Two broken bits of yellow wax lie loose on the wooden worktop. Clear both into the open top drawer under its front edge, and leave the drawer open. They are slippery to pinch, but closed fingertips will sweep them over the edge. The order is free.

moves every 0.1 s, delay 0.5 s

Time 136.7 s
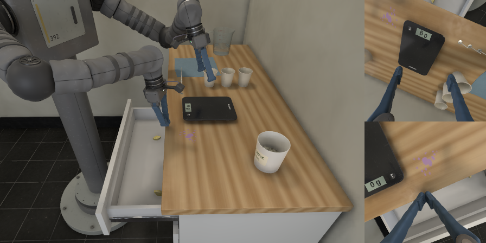C538 R486641423517598496475500403006e417564369 L528614468530595489480518596124e486599540

R494480493500500500528
R497490497
hold
hold
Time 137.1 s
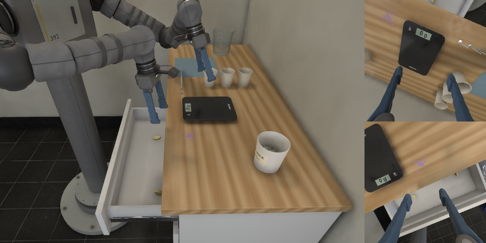C538 R482624418517598496475500403088e412553363 L528614468530595489480518596124e486599540

hold
hold
hold
hold
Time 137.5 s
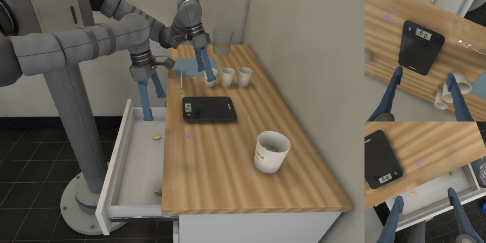C538 R480617415517598496475500403124e409549360 L528614468530595489480518596124e486599540

hold
hold
hold
hold
